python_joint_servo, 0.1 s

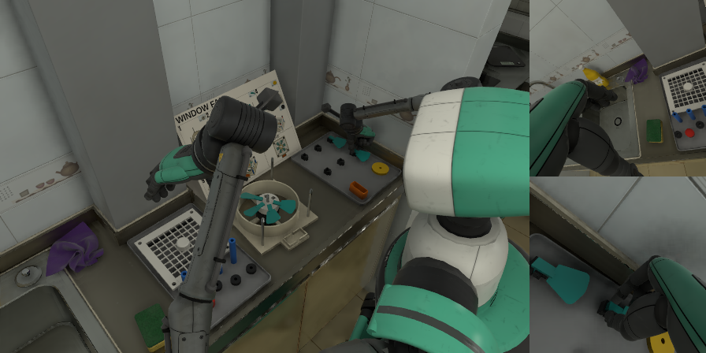R joints 100 83 -122 88 57 -79 123, 376 -621 808, 0 1 -100, -29 -96 -1, 1, tips 15 35 124, 16 59 126, 6 44 69, -10 40 61, -21 40 55. L joints 107 49 -50 114 81 -114 57, 424 172 1247, 0 0 -100, -100 0 0, 96, tips 15 12 123, 21 -106 124, 4 -106 125, -13 -107 122, -28 -104 102. Torso joints 253. Base. Camera 110 507 1719, 36 -63 -69, -87 -49 1
right.servo_j([1.746, 1.457, -2.127, 1.533, 0.998, -1.375, 2.148])
right.gripper.move(0.001)
right.move_thumb(0.015, 0.035, 0.124)
right.move_index(0.016, 0.059, 0.126)
right.move_middle(0.006, 0.044, 0.069)
right.move_ring(-0.010, 0.040, 0.061)
right.move_little(-0.021, 0.040, 0.055)
left.servo_j([1.863, 0.852, -0.877, 1.992, 1.411, -1.985, 1.002])
left.gripper.move(0.096)
left.move_thumb(0.015, 0.012, 0.123)
left.move_index(0.021, -0.106, 0.124)
left.move_middle(0.004, -0.106, 0.125)
left.move_ring(-0.013, -0.107, 0.122)
left.move_little(-0.028, -0.104, 0.102)
torso.move(0.253)
base.move(0.000, 0.000, 0.000)

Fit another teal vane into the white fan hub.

right.servo_j([1.756, 1.468, -2.116, 1.546, 0.995, -1.392, 2.139])
right.gripper.move(0.000)
right.move_thumb(0.016, 0.043, 0.122)
right.move_index(0.017, 0.050, 0.122)
right.move_middle(0.006, 0.044, 0.067)
right.move_ring(-0.010, 0.040, 0.059)
right.move_little(-0.020, 0.041, 0.054)
